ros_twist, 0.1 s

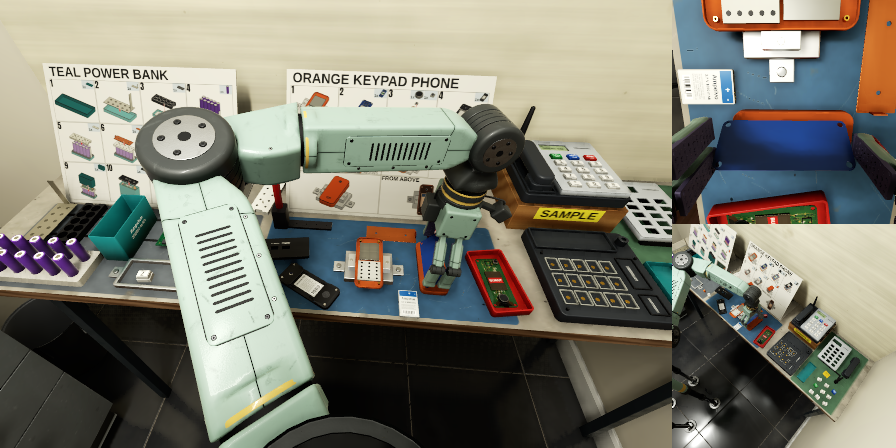R 631 -147 848, -1 9 -100, 100 -3 -1, 110. Base. Head 4 45. Camera 237 5 1320, 70 5 -71, 6 -100 0

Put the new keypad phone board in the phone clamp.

twist: {linear: {x: 0.000, y: 0.000, z: 0.000}, angular: {x: -0.60, y: -0.02, z: 0.00}}
gripper: {position: 0.107}
cmd_vel: {linear: {x: 0.000, y: 0.000}, angular: {z: 0.00}}
head: {pan: 0.00, tilt: 0.00}
